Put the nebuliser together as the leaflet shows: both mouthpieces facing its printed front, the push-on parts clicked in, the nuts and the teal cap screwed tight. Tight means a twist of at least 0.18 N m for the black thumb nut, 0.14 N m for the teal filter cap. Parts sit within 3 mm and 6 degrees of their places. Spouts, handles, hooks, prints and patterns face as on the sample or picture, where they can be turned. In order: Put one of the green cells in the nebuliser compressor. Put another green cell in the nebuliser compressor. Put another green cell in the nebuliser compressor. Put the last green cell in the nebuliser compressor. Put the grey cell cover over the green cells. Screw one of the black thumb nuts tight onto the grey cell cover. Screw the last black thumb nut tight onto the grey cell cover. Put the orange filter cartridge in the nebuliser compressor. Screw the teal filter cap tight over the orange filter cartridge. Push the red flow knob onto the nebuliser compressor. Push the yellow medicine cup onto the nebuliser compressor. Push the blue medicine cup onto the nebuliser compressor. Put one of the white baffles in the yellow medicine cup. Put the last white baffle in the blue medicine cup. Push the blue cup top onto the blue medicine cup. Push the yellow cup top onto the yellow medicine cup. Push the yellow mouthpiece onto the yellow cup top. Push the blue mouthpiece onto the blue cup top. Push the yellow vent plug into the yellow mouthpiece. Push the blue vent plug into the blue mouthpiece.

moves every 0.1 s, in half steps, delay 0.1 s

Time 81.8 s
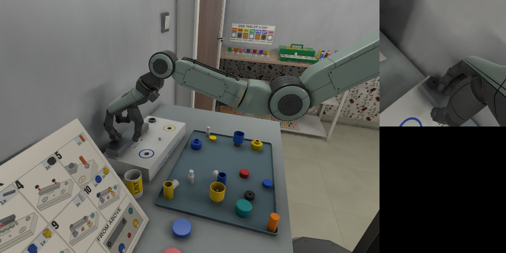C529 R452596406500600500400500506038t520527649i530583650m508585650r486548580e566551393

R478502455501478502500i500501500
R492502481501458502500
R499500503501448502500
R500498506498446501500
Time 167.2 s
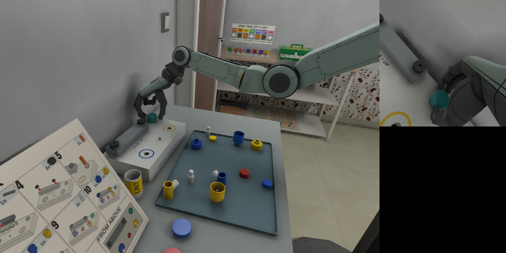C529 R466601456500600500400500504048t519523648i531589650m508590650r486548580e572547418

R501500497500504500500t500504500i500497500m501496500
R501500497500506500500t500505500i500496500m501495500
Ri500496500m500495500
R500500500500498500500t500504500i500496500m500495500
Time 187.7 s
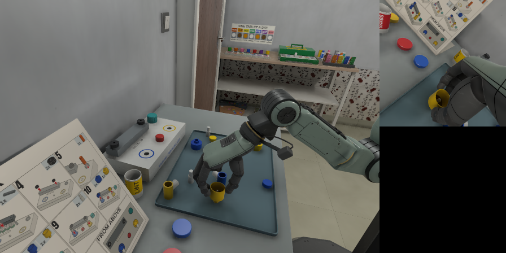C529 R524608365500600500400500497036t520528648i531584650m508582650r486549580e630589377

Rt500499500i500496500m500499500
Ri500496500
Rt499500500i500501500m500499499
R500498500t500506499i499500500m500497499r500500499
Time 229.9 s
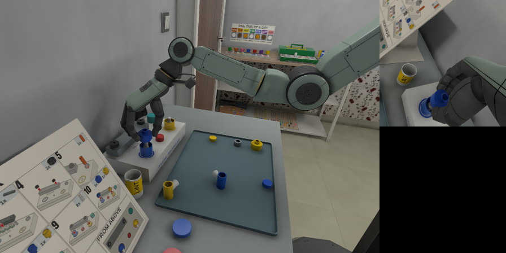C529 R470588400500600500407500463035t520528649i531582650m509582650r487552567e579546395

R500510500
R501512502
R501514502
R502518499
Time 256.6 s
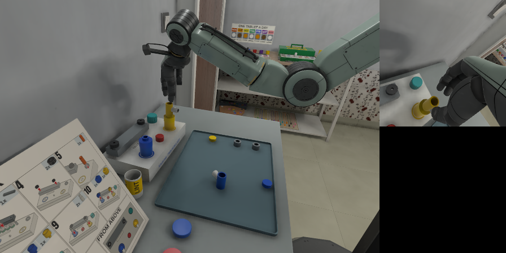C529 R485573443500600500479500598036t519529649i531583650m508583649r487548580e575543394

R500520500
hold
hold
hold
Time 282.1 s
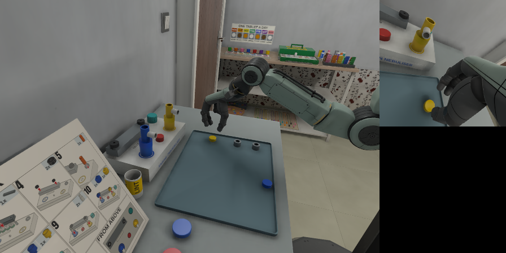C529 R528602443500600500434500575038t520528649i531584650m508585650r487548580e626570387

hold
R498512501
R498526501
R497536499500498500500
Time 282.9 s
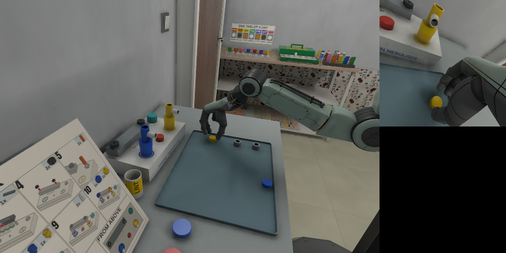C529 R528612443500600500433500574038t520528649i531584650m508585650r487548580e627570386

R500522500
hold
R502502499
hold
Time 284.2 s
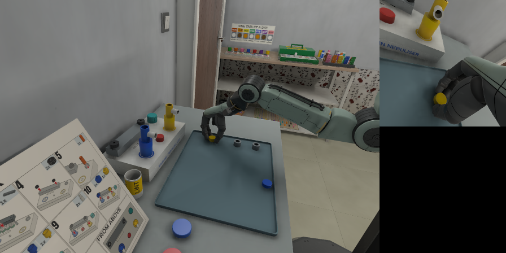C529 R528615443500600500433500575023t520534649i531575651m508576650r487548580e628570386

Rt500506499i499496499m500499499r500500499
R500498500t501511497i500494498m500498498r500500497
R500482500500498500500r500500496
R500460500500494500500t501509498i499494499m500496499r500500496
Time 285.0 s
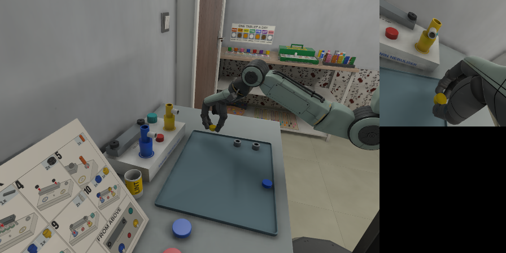C529 R527601443500600500425500566021t519534649i531574651m508575650r487548573e626570388

R447414525500456500500t501512497i499493498m500495498r500501497
R427426533500452500500r500501497
R413442529497452497500t501512497r500501497
R405454519494454495500
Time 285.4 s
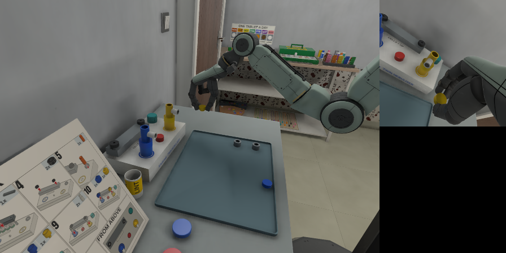C529 R511582450501600500406501533021t519535649i532574650m508575650r487550569e606561403

R406462500494458494500
R406462481494462494500r499502499
R415470470494470495500
R428482470494476495500
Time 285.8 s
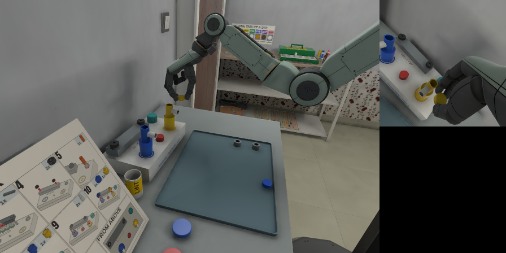C529 R493575448507600497400507507021t519535649i532574650m508575650r486551567e590550411

R451504477494484494500
R476522489494494494500
R492524494
R497508497500500500500
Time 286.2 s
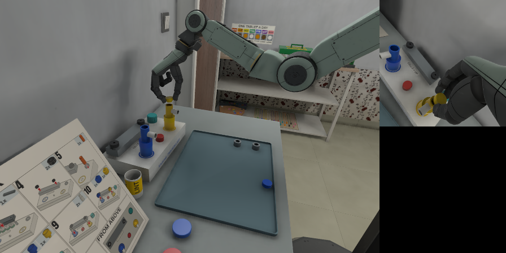C529 R484577444512599493401512497021t519535649i532574650m508575650r486552567e580540414

hold
hold
R502506499
R504510499
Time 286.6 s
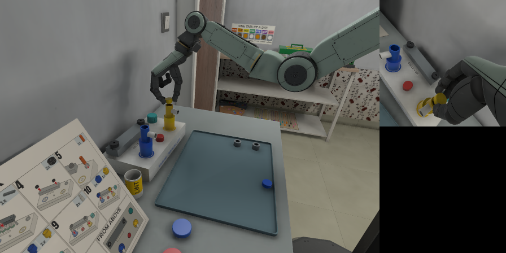C529 R484577443512599494401512497021t519535649i532574650m508575650r486552567e580540413

R501510497
R499506498
hold
R498502501
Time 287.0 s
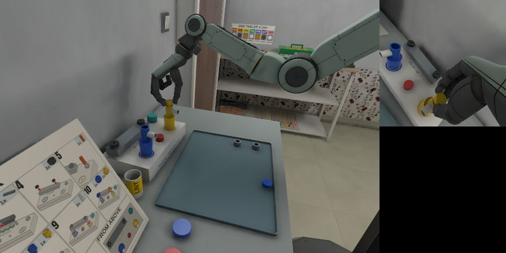C529 R485578443512599494401512497021t519535649i532574650m508575650r486552567e580541413

hold
R499500503501500504500
R502502499500500508500
R504502499502500512500
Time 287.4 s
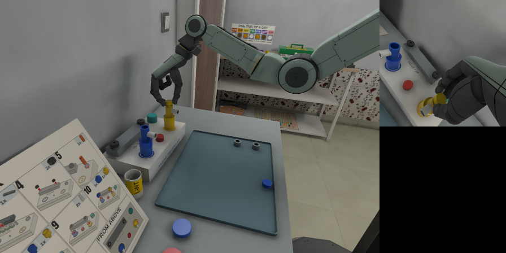C529 R484579443509599494400509497021t519535649i532574650m508575650r486552567e581542413

R506506498505500515500
R506508498505500515500
R506508498504500511500t502512497i498493498
R504510499502500506500
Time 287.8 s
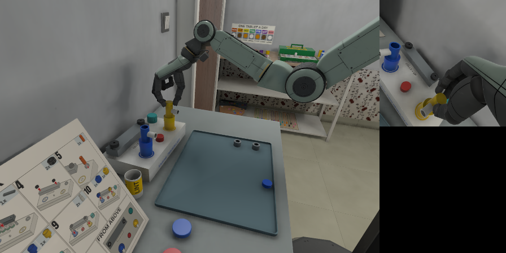C529 R485580443499600497400499497021t519535649i531574650m508575650r486552567e587548410

hold
hold
R500506500t502509498i499495498m500496498
R500502500t501503500i500498500m500499500
R500502500500498500500t500499500i500501500m500501500
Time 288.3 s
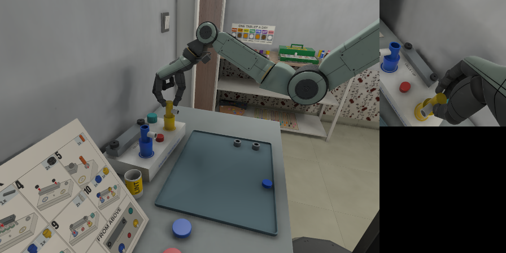C529 R485580443498600497400498497021t520535648i531574650m508575650r486552567e588549410

hold
Rt500499500i500501500m500501500
R502502499499502498500i500501500m500501500
R500496500t500497500i500503500m500503500
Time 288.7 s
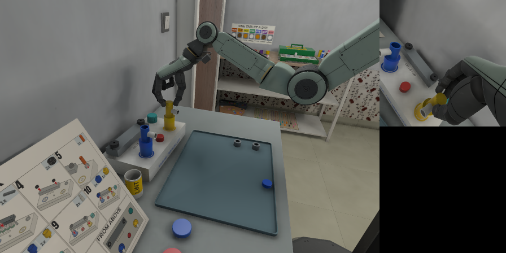C529 R485580443497600498400497496024t520533649i531576651m508576650r486552567e588549410

R499490498502500499500t500494500i499509500m500508500r500499503
R499484498504500499500i499509499m500508500r501497507
R502480499t500498500i500505499m500505500r501497508
R502480499501500497500r501498508
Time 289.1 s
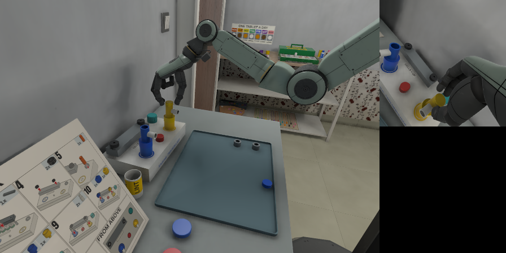C529 R485578443499600499400498497036t520528649i530583650m508583650r486550570e587548410

R506484500501500497500
R517490501r500500504
R530496501
R530496501
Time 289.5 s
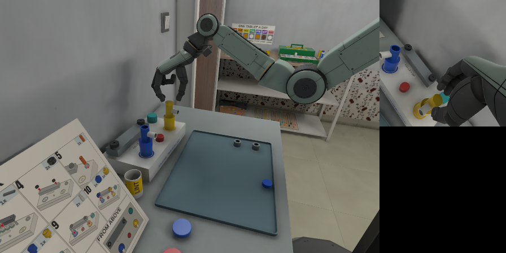C529 R488574443500600500400500497037t520528649i531585650m508584650r487548579e589549410

R525498501
R513500500
R504502501
hold
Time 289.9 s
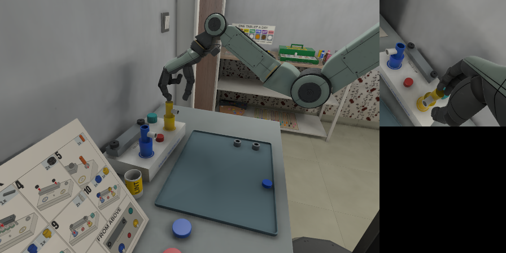C529 R492574443499600500400499497037t520528649i531585650m508584650r487548580e591551410

hold
R500504500
R498510501
R497514499
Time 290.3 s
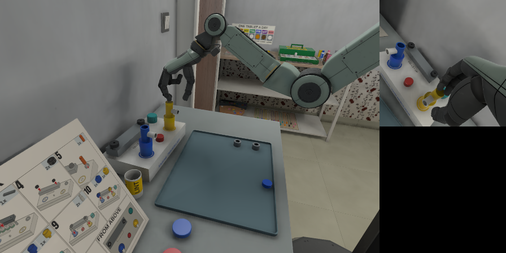C529 R492575443500600500400500497037t520528649i531585650m508584650r487548580e591551410

R499514498
R502518499
R502524499i500500501
R502530499i500501501
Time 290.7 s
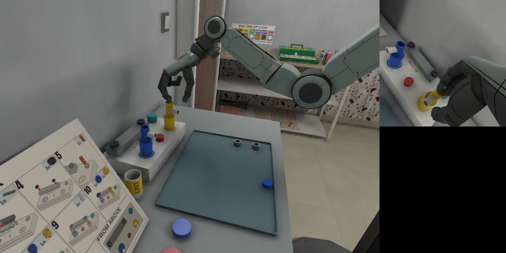C529 R492576443498600500400498497036t520528649i531583649m508583649r487548580e591551409

R502536499501500496500
R503540501m500502502
R503544501m500503502
Ri500503502
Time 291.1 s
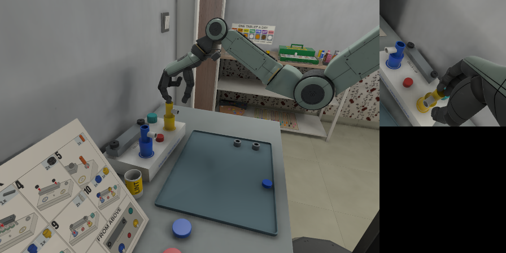C529 R491576443496600500400496497035t520528649i531582649m508582649r487548580e592552409

Ri500504502m500504502
Rm500505503
R504538501i500505502
R507508502m500506503
R509478501i500505502
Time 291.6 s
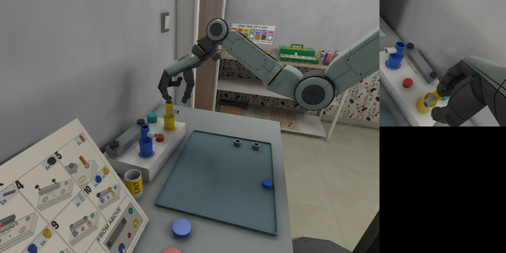C529 R492576443495600500400495497035t520528649i531582650m508583649r487548580e592552409

R504474501m500503501
Ri500499499m500499499
Ri500497499m500497499
Ri500497499m500497499
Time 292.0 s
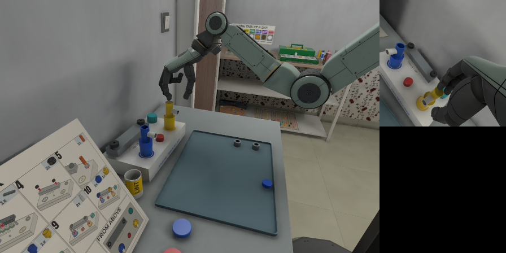C529 R493573443500600500400500497039t520528649i531586651m508587651r487548580e591551410

R499500498t500499500i500499499
R510494491500498500500
R526488477500494500500m500500499
R545496461500490500500
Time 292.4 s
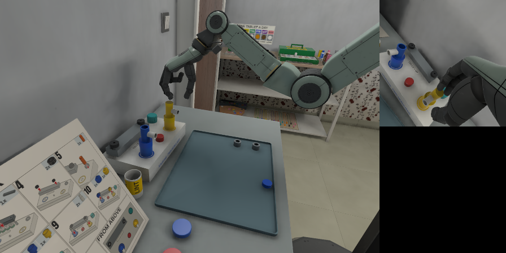C529 R494572443500600500400500496038t520528649i531584650m508585650r487548580e591551409

R557512449500486500500
R569526439499482498500
R579532430499478498500
R585534423499474498500
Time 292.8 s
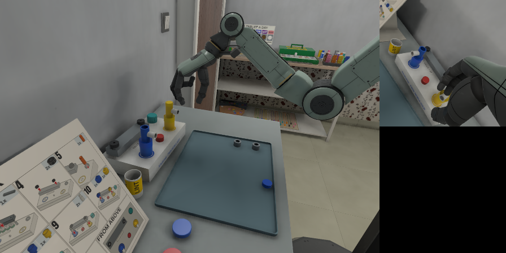C529 R506574432500600501401500486038t520527649i531584650m508585650r487548580e600559403

R589534422499470498500
R589536422497468499500
R588538420497468499500
R588536420497468499500
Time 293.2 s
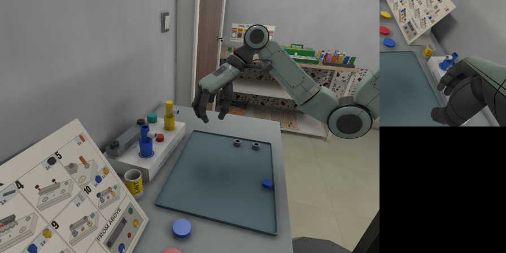C529 R527582413499600501407499463038t520527649i531584650m508585650r487548580e621569391

R587534423499464498500
R580532427499458498500
R574532433497452499500
R571530438497450499500
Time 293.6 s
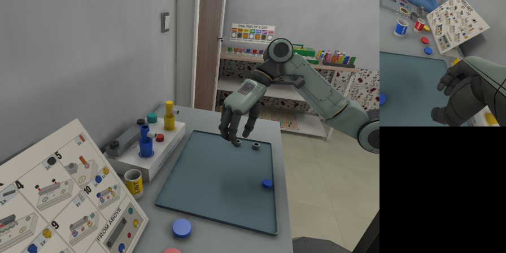C529 R544588399499600501419500442038t520527649i531584650m508585650r487548580e633571384

R571530438499450498500
R564532443499458498500
R554534452497468499500
R534536469497480499500
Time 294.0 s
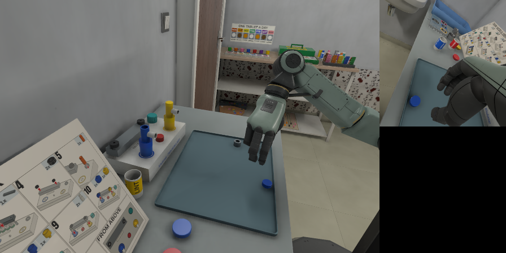C529 R560596384499600501446500416038t520527649i531584650m508585650r487548580e645572377

R516536485499490498500
R505524496499496498500
hold
hold
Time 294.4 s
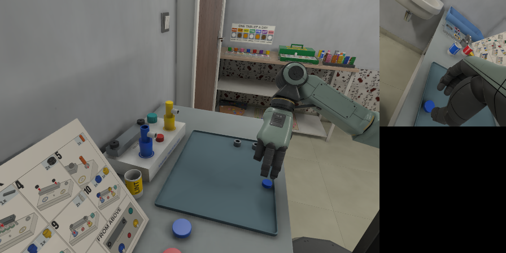C529 R564602381500600500452500412038t520527649i531584650m508585650r487548580e648572376

hold
R500512500
R500524500
R500534500
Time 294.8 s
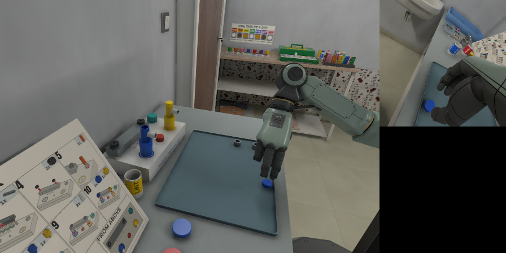C529 R564604381500600500452500412038t520527649i531584650m508585650r487548580e648572376

R500538500
R500536500
R500532500
R500528500
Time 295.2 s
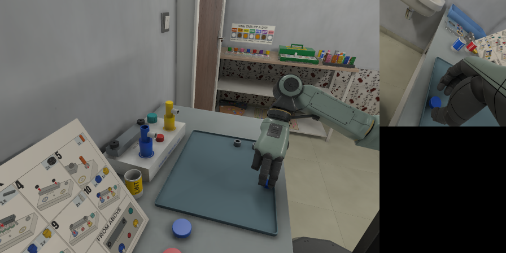C529 R564611381500600500452500412038t520527649i531584650m508585650r487548580e650572375

R500520500
R500510500
hold
R500500500
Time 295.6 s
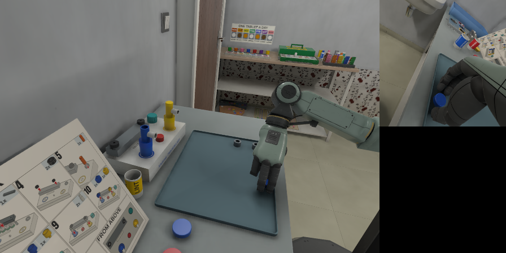C529 R564615381500600500452500412038t520527649i531584650m508585650r487548580e650572375

hold
Rt500502500m500499500
R500500500500496500500t500505500i500496500m500496500
R502500499t500505500
R502500499500502500500t500505500m500496500
R500500500500506500500t500505500i500496500m500496500
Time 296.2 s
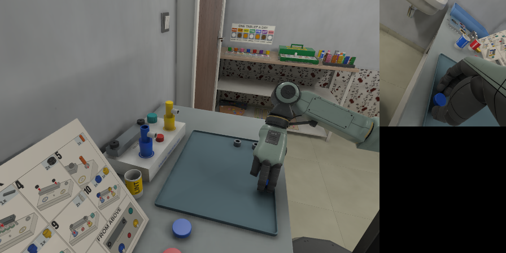C529 R564615381500600500454500411030t520532649i531581650m508581650r487548580e651572375

R500500500500502500500t500504500m500496500
R500500500500498500500t500504500i500496500m500496500
Rt500499500i500496500m500499500
Rt500501500i500501500
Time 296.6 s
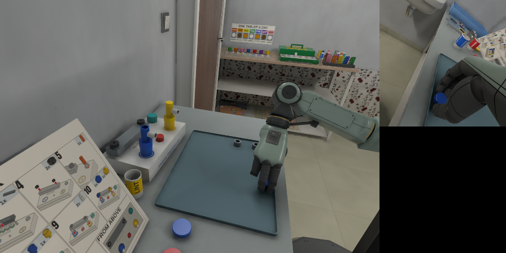C529 R564615381500600500453500412024t520535649i531578650m508578650r487548580e651572375

Rt500506498i500500499m500498499r500500499
Rt501511497i499498499m500496498r500500496
Rt500509498m500496499
R500500500500498500500i499496500r500500496
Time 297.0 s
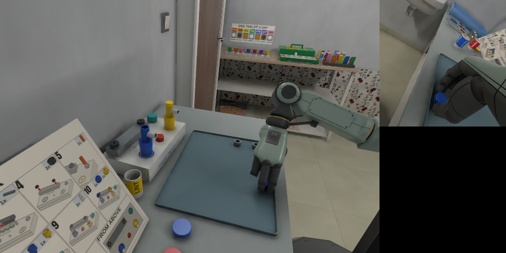C529 R564615381500600500453500412022t520537648i531578649m508578650r487548578e651572375

R500500500500496500500i500496499r500500497
R500500500500498500500m500495498r500500497
R500500500500502500500r500500497
Rt501508498r500501497
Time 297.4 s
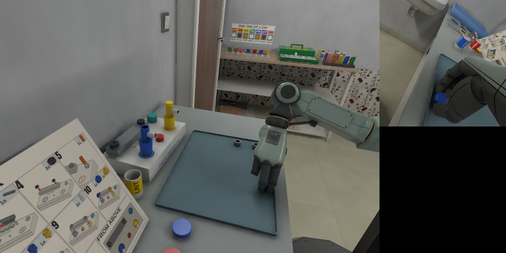C529 R564615381500600500454500411021t520537649i531577649m508577650r487549574e650572375

Rt501509498r500501497
Rr500501497
hold
R500498500i499496499r499501498
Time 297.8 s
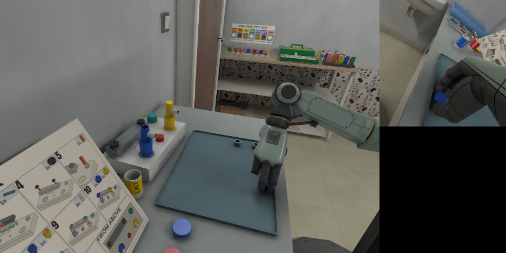C529 R564615381500600500453500412021t520537649i531577649m508577650r487550570e650572375

R496480501t501509497r499502499
R488462502t501510497r500502499
R464454507m500495498
R438454515
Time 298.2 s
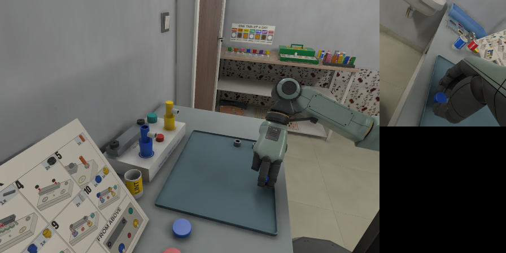C529 R562610381500600500453500412021t520537648i531577649m508577650r486552568e646572377

R414456520
R396456522
R388454524
R386454525
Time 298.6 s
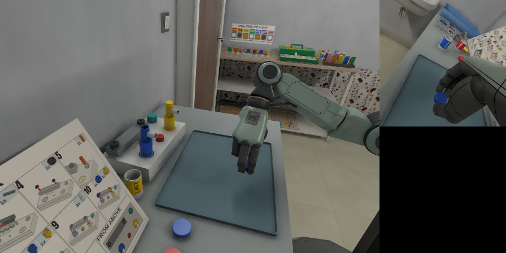C529 R545601385500600500453500412021t520537648i531577649m508577650r487552568e630571384

R386454525
R386454525501502502500
R384454525
R386454525
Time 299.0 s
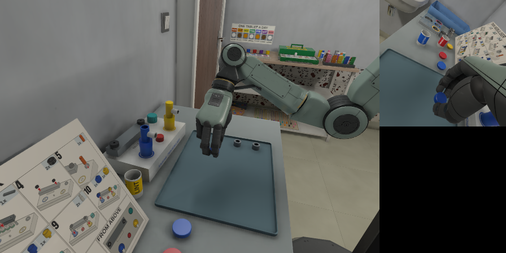C529 R520591391501600500453500412021t520537648i531577649m508577650r487552568e605563392

R390454523502500499500
R394456522503500497500
R401460520505500496500
R411466517506502498500
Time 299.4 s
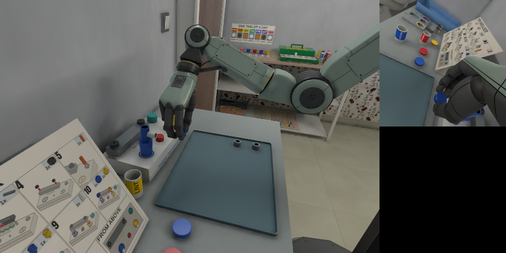C529 R495581396503600501453502412021t520537648i531577649m508577650r487552568e581548399

R421470516506502498500
R431476515503500497500
R439484513503500497500
R451496511506500498500
